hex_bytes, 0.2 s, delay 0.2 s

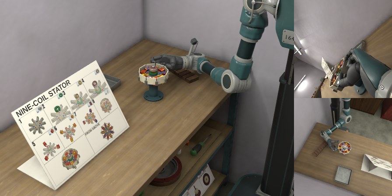R 46 926 1656, -46 -18 -87, -88 -1 47, 31, tips 16 15 107, 16 78 108, 6 44 74, -10 40 65, -21 39 58. Base. Camera 1858, -1 55 83, 100 1 0

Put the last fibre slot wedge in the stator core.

8918007E5800800800AD6800800800800800800800800800800800800800800800800800800
